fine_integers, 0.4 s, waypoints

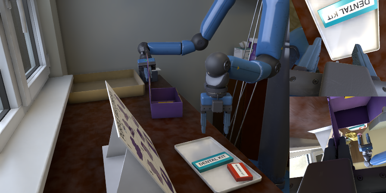R 554 -84 149, -7 82 -57, -100 -6 3, 8. L 356 424 100, 1 4 -100, 99 -16 0, 64. Base. Camera 596 1161 503, -1 -94 -34, -100 3 -5
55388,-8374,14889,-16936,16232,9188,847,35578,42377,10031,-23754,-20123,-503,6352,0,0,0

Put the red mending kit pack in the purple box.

55414,-8345,14900,-16921,16242,9207,2,31734,51023,8275,-21652,-22213,-538,6353,-7,4,-1
